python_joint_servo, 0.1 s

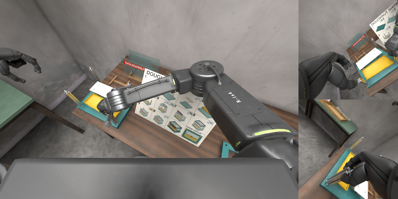R joints 76 0 -102 103 44 -55 53, 347 201 169, 0 2 -100, 43 90 2, 14, tips 14 23 105, 20 50 106, 6 50 105, -9 36 47, -18 35 43. L joints 77 103 -61 118 106 -66 -9, 391 411 388, -1 0 -100, -91 42 1, 40, tips 12 -13 104, 20 -65 105, 6 -65 105, -8 -34 55, -18 -33 50. Torso joints 793. Base. Head 0 58. Camera 121 3 668, 52 0 -85, 0 -100 0
right.servo_j([1.334, -0.005, -1.784, 1.799, 0.772, -0.956, 0.926])
right.gripper.move(0.014)
right.move_thumb(0.014, 0.023, 0.105)
right.move_index(0.020, 0.050, 0.106)
right.move_middle(0.006, 0.050, 0.105)
right.move_ring(-0.009, 0.036, 0.047)
right.move_little(-0.018, 0.035, 0.043)
left.servo_j([1.341, 1.803, -1.064, 2.059, 1.854, -1.160, -0.157])
left.gripper.move(0.040)
left.move_thumb(0.012, -0.013, 0.104)
left.move_index(0.020, -0.065, 0.105)
left.move_middle(0.006, -0.065, 0.105)
left.move_ring(-0.008, -0.034, 0.055)
left.move_little(-0.018, -0.033, 0.050)
torso.move(0.793)
base.move(0.000, 0.000, 0.000)
head.move(0.000, 1.018)

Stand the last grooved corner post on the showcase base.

right.servo_j([1.330, -0.005, -1.786, 1.795, 0.769, -0.954, 0.925])
right.gripper.move(0.000)
right.move_thumb(0.014, 0.026, 0.104)
right.move_index(0.020, 0.048, 0.105)
right.move_middle(0.006, 0.049, 0.105)
left.servo_j([1.340, 1.802, -1.064, 2.058, 1.853, -1.160, -0.157])
left.move_thumb(0.012, -0.012, 0.104)
left.move_ring(-0.008, -0.034, 0.056)
